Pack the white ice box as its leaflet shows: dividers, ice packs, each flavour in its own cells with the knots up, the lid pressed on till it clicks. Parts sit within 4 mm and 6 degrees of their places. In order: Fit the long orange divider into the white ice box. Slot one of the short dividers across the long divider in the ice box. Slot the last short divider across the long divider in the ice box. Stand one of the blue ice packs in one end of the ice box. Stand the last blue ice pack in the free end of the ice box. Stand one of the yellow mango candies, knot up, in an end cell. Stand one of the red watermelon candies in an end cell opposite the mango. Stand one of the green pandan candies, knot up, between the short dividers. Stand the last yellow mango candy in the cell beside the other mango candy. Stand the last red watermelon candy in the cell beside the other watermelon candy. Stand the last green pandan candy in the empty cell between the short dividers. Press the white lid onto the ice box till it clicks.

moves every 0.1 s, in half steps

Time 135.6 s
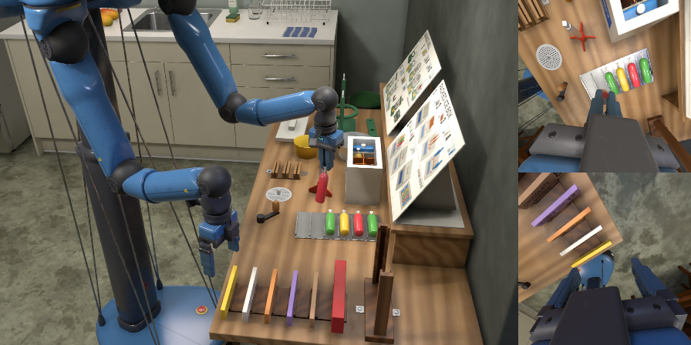C532 R470720504500600500448500415094e408684549 L547714607508599508572499430011e475679639

L570416569515576485500
L570420573512564484500
L571432580508552482500
L573452583507540480500
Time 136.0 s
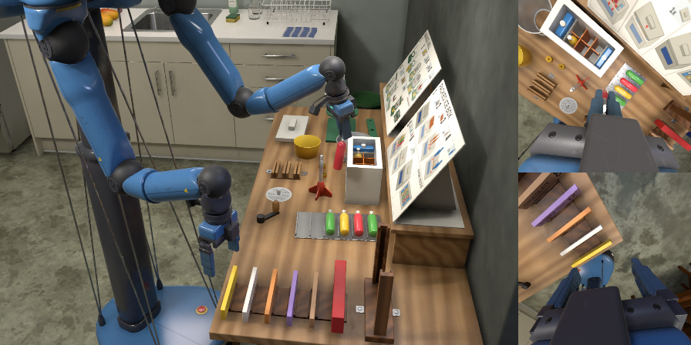C532 R470720504500600500448500415094e408684549 L563697623525597508529501404011e482677643

L569484581507530480500
L561510574506522483500
L543520554502512487500
L525516529501506493500
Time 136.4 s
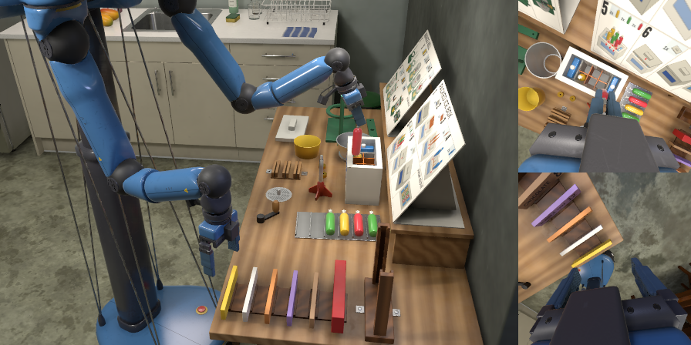C532 R470720504500600500448500415094e408684549 L576697639538592506512502401011e483677650

L509510513
L501504502501502497500
hold
L499498498500500500500
